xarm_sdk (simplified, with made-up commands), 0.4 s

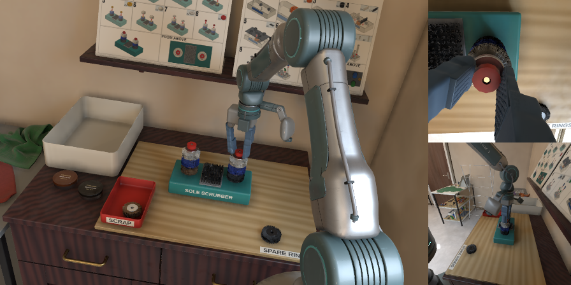R 619 116 172, -2 -5 -100, -38 -92 5, 27. Camera -409 270 855, 84 -5 -54, 1 -99 11
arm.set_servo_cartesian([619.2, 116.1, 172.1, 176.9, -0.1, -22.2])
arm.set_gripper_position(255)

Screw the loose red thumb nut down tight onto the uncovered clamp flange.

arm.set_servo_cartesian([615.0, 119.4, 171.7, 177.4, -0.2, -45.3])
arm.set_gripper_position(0)
